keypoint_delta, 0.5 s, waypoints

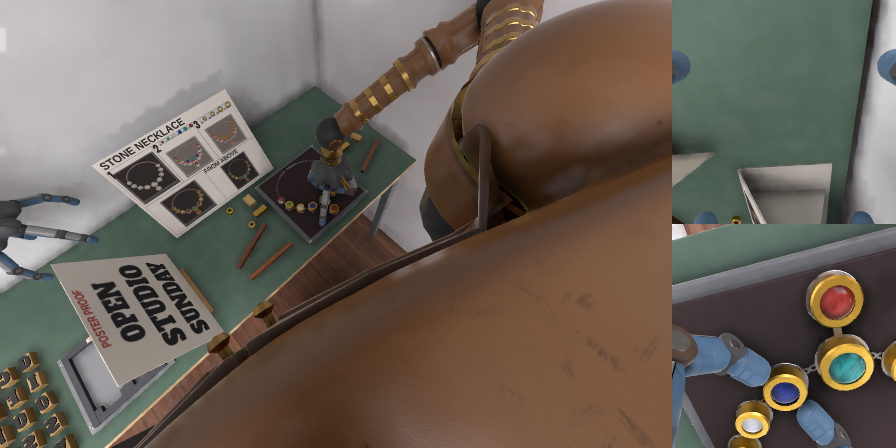R -11 784 473, 0 100 0, -97 0 24, 37, tips 0 -28 162, 134 0 166, 0 29 162, -134 0 167. L -759 646 239, 15 98 14, -99 13 10, 190, tips 0 105 179, 105 0 179, 0 -105 179, -105 0 179. Base. Camera 814, 0 92 40, 100 0 0

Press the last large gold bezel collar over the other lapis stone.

R500487498502502501493500503t500499501i510500492m500500500r490500493 L500500500505499500496501501t500500500i500500501m500500501r500500501 B500500500
